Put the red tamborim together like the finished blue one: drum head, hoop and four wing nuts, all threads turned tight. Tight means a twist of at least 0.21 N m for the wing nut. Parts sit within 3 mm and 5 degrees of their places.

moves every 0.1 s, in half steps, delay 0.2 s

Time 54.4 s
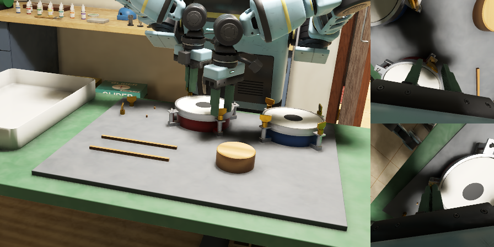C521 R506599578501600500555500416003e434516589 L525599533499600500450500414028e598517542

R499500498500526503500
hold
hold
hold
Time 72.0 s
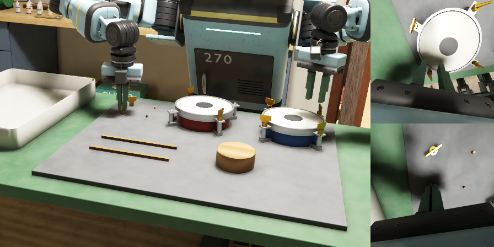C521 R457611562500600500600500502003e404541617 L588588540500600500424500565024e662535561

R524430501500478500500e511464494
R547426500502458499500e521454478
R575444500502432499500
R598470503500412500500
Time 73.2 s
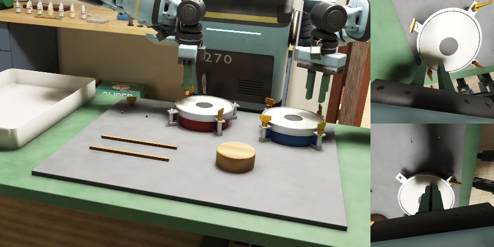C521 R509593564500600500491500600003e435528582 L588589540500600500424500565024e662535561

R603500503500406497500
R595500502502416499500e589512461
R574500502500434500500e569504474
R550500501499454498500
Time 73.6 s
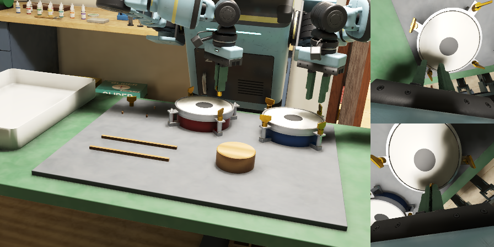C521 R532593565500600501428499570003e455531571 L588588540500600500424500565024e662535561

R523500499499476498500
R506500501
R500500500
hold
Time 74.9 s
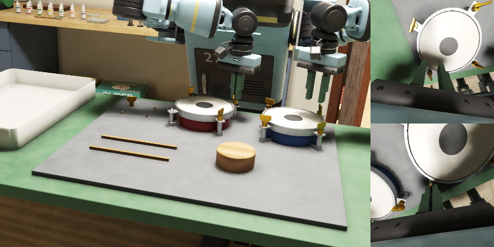C521 R539598565500600500416500554003e462534568 L587588540500600500424500565024e662535561

R500506500500600500500
R500506500498604501500
R500506500500606500500
R500506500500604500500e508478506
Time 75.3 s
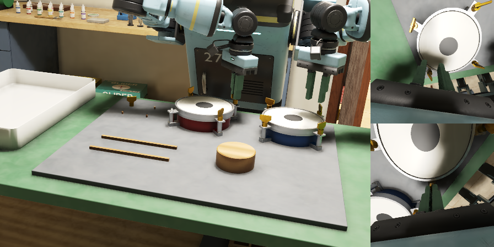C521 R539599565500600500468500595003e463530569 L588588540500600500424500565024e662535561

R500504500498604501500
R500504500498598501500
R500504500500562500500
hold
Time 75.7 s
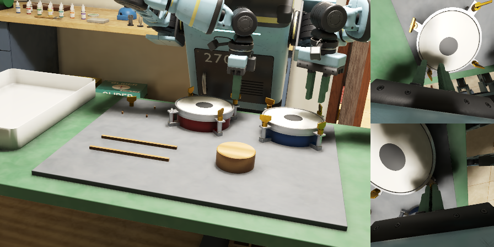C521 R539599565500600500542500591003e464526570 L588588540500600500424500565024e662535561

hold
R500504500501502502500
hold
hold
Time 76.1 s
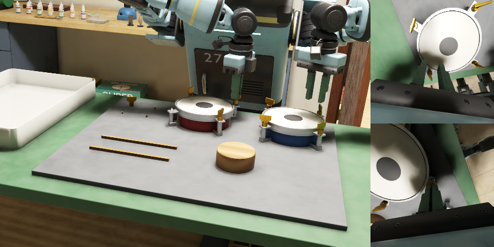C521 R539599565500600500551500586003e464525570 L588588540500600500424500565024e662535561

R500500500500500500500
hold
hold
hold
R500500500500500500519
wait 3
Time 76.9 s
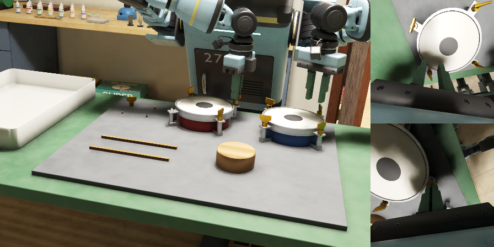C521 R539599565500600500551500586010e464525570 L588588540500600500424500565024e662535561

hold
R497484500
R491464502500498500500
R461464509500486500500
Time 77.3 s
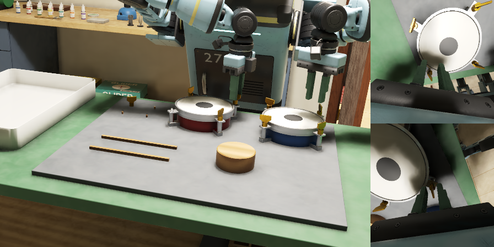C521 R539598565500600500551500586022e463524571 L588588540500600500424500565024e662535561

R425478515500474500500
R400492520501468502500
R391498522501464502500e395508545
R390500523500462500500
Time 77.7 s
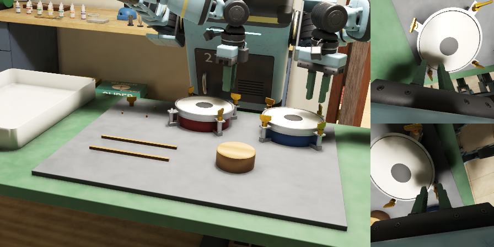C521 R528592567500600500539500592022e449524576 L588588540500600500424500565024e662535561

R390500523502462499500 L500500500
R390500523503464500500
R390500523501464502500e404526584
R391500522500462500500e412526595
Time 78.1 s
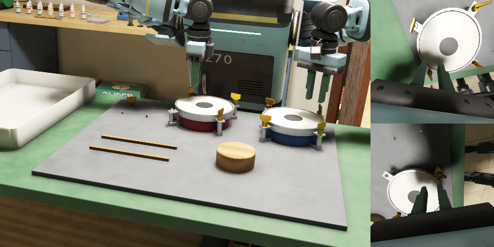C521 R504592572501600500512500599022e425529590 L588588540500600500424500565024e662535561

R391500522500462500503e419534603
R391500522501464502500e427540606
R393504523501464502500e441538611
R411524518501468502500
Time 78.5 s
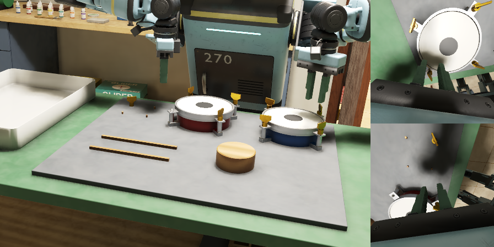C521 R479592577501600500484500599025e407536613 L587588540500600500424500565024e662535561

R438550512500478500500
R465558505500488500500
R486550501
R499528498
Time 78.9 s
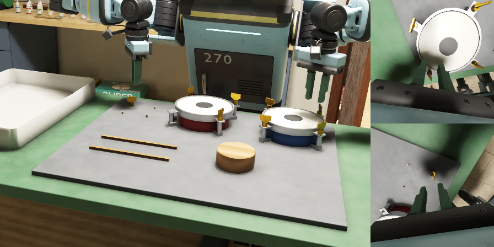C521 R462599581501600500465500594025e400545628 L587588540500600500424500565024e662535561

R503510500
hold
R500500500
hold
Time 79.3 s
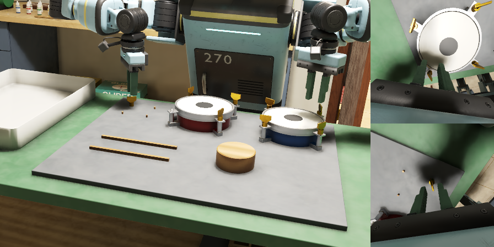C521 R461604581500600500464500593025e400547628 L588588540500600500424500565024e662535561

R497510500
R496524498
R496530498
R499526498
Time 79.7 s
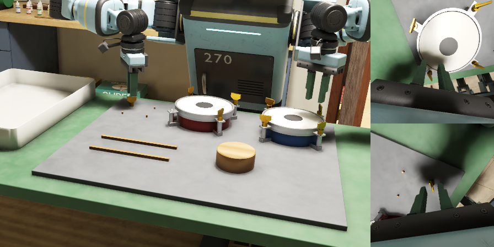C521 R461607581500600500464500593025e400548628 L588588540500600500424500565024e662535561

R500516500
hold
hold
R500500500500500500475
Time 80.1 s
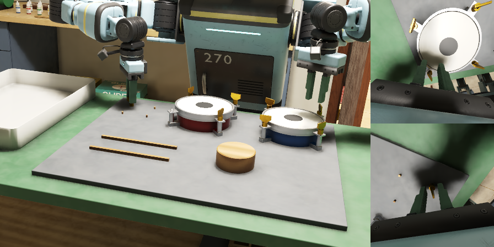C521 R461611580500600500464500593025e400549628 L587588540500600500424500565024e662535561

hold
hold
hold
hold
hold
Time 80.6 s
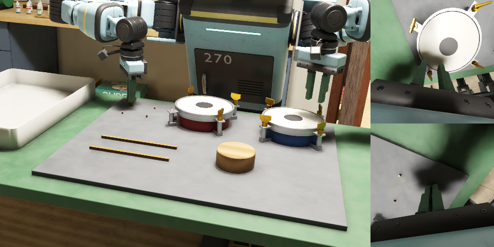C521 R461611580500600500464500593003e400549628 L587588540500600500424500565024e662535561

R502474499 L480500511500484500500
R503448495500496500500e505474496 L457502523500468500500
R516430479500480500500e513460471 L433504535500452500500
R535426461500462500500 L418506542499438498500
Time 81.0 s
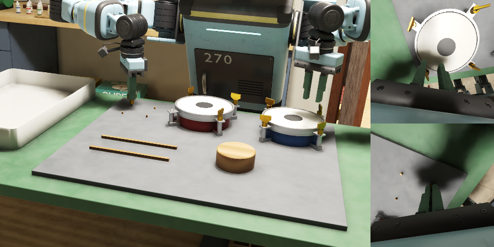C521 R461605580500600500463500593003e400547628 L583589542500600500417500556024e659533558

R556446439501444502500 L407508548500430497500
R572474423501428502500 L404508550500426500503e399454456
R578492415502420499500 L403506549498426501500e392450467
R579498417500420497500 L404506550500426500500e389452475
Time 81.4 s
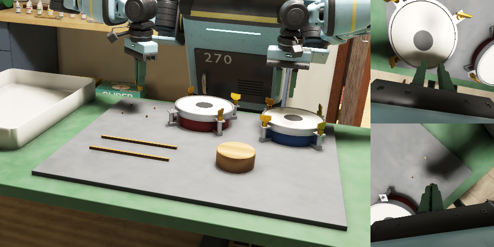C521 R473593568499600501429499571003e408539609 L564590552501600500400501509027e640524548

R576500419499424498500 L408506549501430502500
R568502426497430500500e567496424 L416504543498436501500
R553502441499444498500 L436504532498450501500
R537500460499462498500 L457502523501466502500
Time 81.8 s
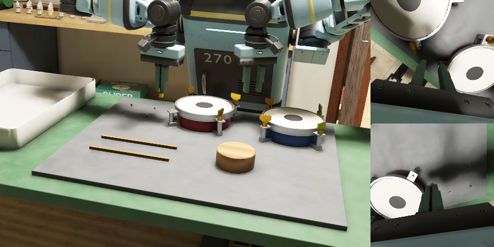C521 R489593550499600501402499521003e422537589 L544592563501600500409501459028e616515544

R519500479499480498500 L479500512501482502500
L493500504
hold
hold
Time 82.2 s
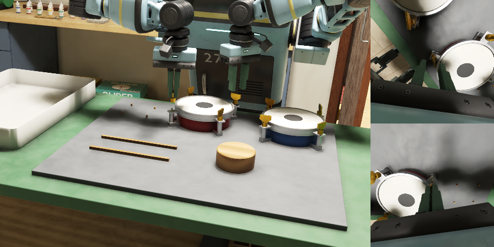C521 R494593545500600500400500502003e427538585 L538592566500600500417500445027e608513544

hold
hold
R499512496 L499512496
R498524494 L498526494500498500500
R499524496 L498528494
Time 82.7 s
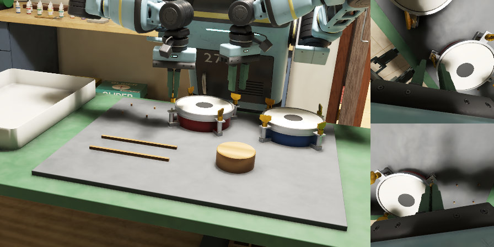C521 R494593545500600500400500503003e427538584 L538592566500600500417500445027e608514544

R499518498 L499524498
R500514500 L500514500
R500512500498508501500
R500508500498550501500
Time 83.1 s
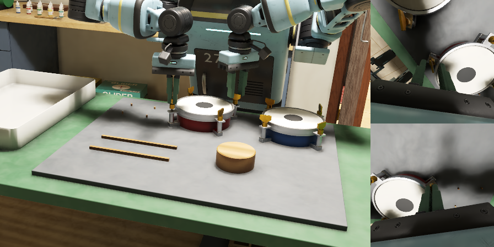C521 R494598544500600500400500503003e427541584 L538598565500600501417500444027e607516543

R500506500500594500500e504492499
R500506500498614501500 L500500500
R500506500498620501500
R500506500498620501500e501488502
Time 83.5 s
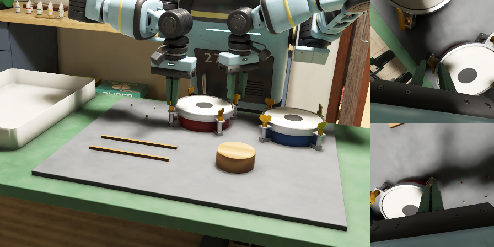C521 R494599544500600500412500547003e427539584 L538598565500600500417500444027e607516543

R502506499498620501500
R502506499498620501500e506482501
R502506499500620500500
R502506499500620500500
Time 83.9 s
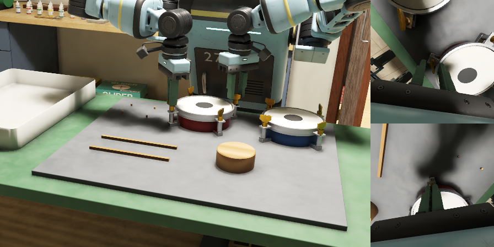C521 R494599544500600500481500598003e428536585 L538598565500600500417500444027e607516543

R502504499498620501500
R502504499500620503500e506482501
R502504499500620500500
R502504499500620500500
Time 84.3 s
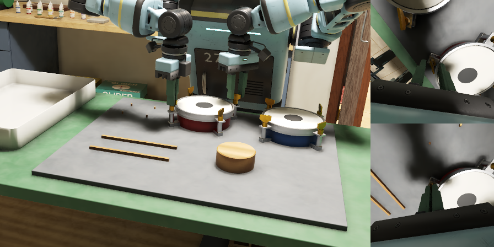C521 R494599544500600500565500576003e428534585 L538598565500600500417500444027e607516543

R500504497500620500500e510482500
R500504497498620501500
R500504497500620503500
R500504497498620501500e508482501
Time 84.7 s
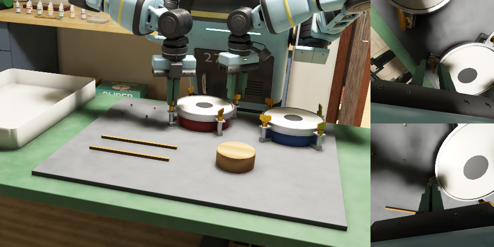C521 R494599545500600500600500498003e429530586 L538598566500600500417500444027e607516543

R500504497498620501500
R500504497498620501500e510478502
R499504498498620501500
R499502498500620503500
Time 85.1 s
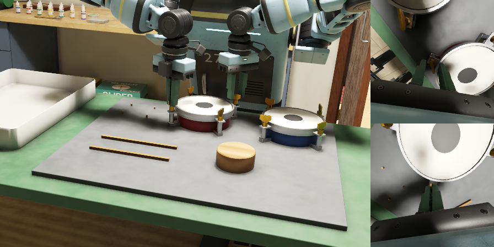C521 R494599544500600500561500421003e431526586 L538598565500600500417500444027e607516543

R499502498501612502500e514476501
R499502498500570503500
R499502498500526503500
hold
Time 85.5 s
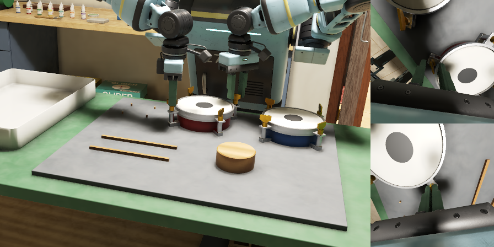C521 R494599544500600500484500401003e433522587 L538598565500600500417500444027e607516543

hold
R500500500500500500500
hold
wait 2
R499502498500500500540 L500500500500500500472
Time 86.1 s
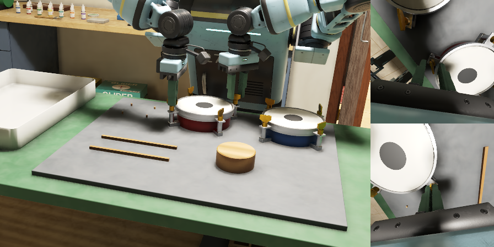C521 R494599544500600500479500402003e433521587 L538598565500600500417500444027e607516543

R499502498500498500540
R499502498500498500540
R500502500500492500530 L500500500500508500500
R500500500500450500500 L500500500500548500500
R500500500500406500500 L500500500500590500500
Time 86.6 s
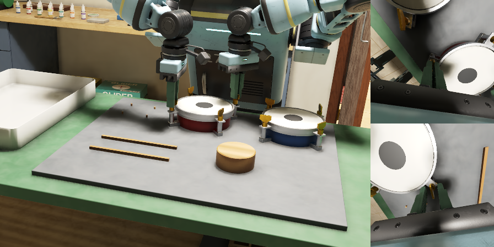C521 R494599544500600500480500402039e433522587 L538598565500600500417500445003e607516543

R500500500502386499500 L500500500500608500500e505526488
R500500500501382502500e496516495 L500500500500612500500
R500500500500380500500 L500500500501612502500
R501498502500380500500 L500500500503612500500
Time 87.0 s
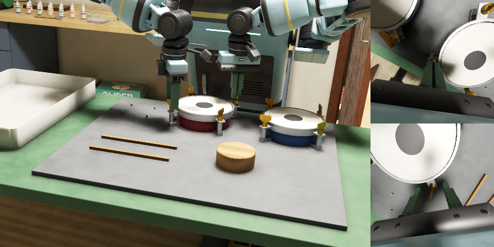C521 R494599544500600500547500412047e431526586 L538598565500600500400500507002e608522540

R500500500502382499500e493518498 L500500500502612499500e501522492
R500500500502382499500 L500500500502612499500
R500500500502380499500 L500500500502612499500
R500500500500380500500e496514498 L500502500502612499500e501522492
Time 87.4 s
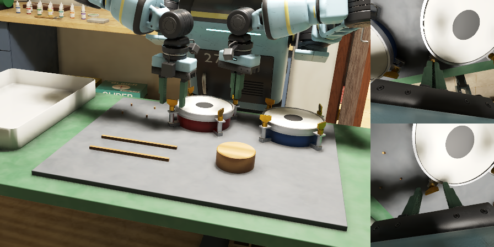C521 R494599544500600500598500481047e429530585 L538598565500600500439500579002e608528538

R500500500500382500500 L500502500503612500500
R500500500500382500500 L500502500502612499500e502518493
R500500500502380499500 L500502500500614500500
R500500500502380499500e494514499 L500502500500614500500
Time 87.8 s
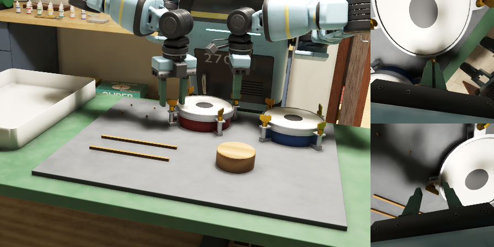C521 R494599544499600500576501565047e428534585 L538598565500600500518500598002e609532536

R500500500502380499500 L500502500502612499500
R500500500502382499500e499510498 L500502500503612500500e502518496
R499500498500382500500 L500502500503612500500
R499500498500380500500 L500502500502612499500
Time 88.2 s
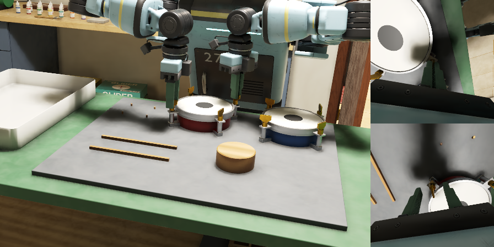C521 R494599544500600500496500600047e428537584 L538598565500600500586500552002e609537535

R500500500502380499500e499510498 L500502500502612499500e499518496
R500500500502382499500 L498502501503612500500
R500500500500382500500 L498502501503612500500e500514497
R500500500500386500500 L500502500503608500500
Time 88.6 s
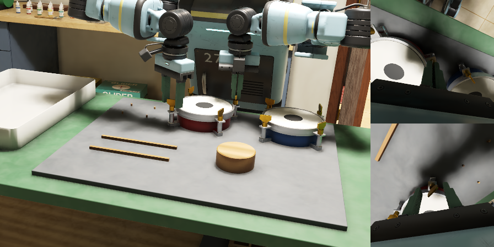C521 R494599544500600500420500560047e427540584 L538598565500600499596500471002e609541534

R500498500500414500500 L500502500502582499500
R500500500501444502500e500498500 L500502500502552499500
R500500500501458502500 L498502501502540499500
R500500500502462499500 L498502501502536499500
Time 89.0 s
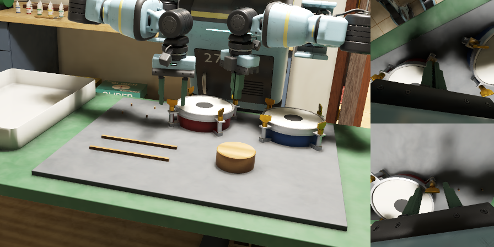C521 R494599544500600500400500491047e427541584 L538598565500600500555500417002e609543534

R500500500502462499500 L498502501502536499500
R500500500500458500481 L498502501502540499500e497502500
R500500500500432500500 L498502501502564499500
R500500500500406500500 L498502501502588499500e494506499
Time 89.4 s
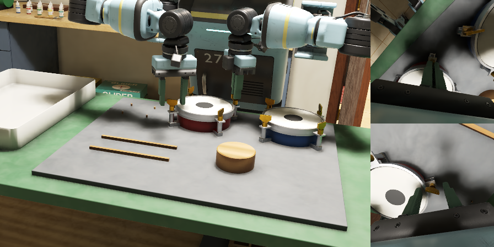C521 R494599544500600500408500462046e427542584 L538598565500600500530500405002e609545534

R499500498500430500500 L498502501502566499500
R499500498500472500500 L498502501500528500500
hold
hold
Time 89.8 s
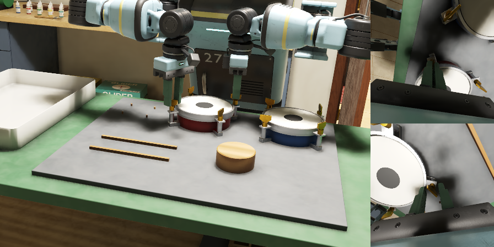C521 R494598544500600500438500422028e427544584 L538598565500600500482500402002e608546534

L500500500500500500500
hold
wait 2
R500500503500500500472 L500500500500498500540
L498502501500496500540
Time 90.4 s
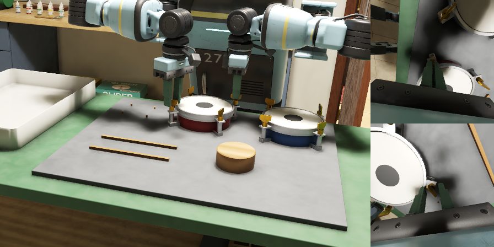C521 R494599544500600500438500421028e427544584 L538598565500600500481500402002e609546534

R498500501500502500500 L498502501500498500539
R500500500500510500500 L500500500500492500500
R500500500500550500500 L500500500500450500500
R500500500500594500500 L500500500500406500500
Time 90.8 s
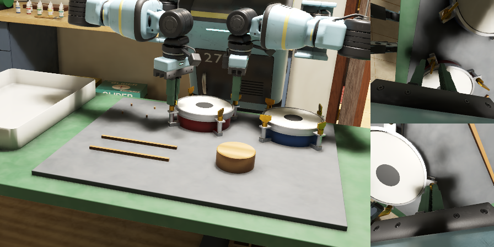C521 R494599544500600500437500422003e427544584 L538598565500600500483500401044e608546534

R500500500500614500500e498490501 L500500500499386498500e498484501
R500500500498618501500 L500498500499382498500
R500500500498620501500 L500498500500380500500e501482502
R500500500498620501500 L500500500500380500500
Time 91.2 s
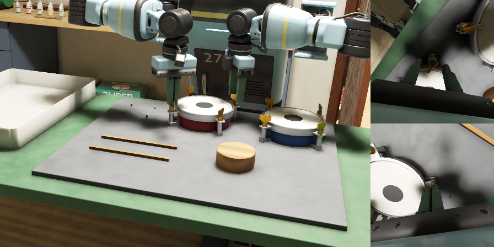C521 R494599544500600500402500480003e427542584 L538598565500600500549500413047e608543534

R500500500498620501500e500486503 L500500500498380501500e505480503
R500500500498618501500 L500500500497382500500
R500500500498618501500 L500500500500382500500
R500500500498620501500e503484503 L500500500500380500500e503480503
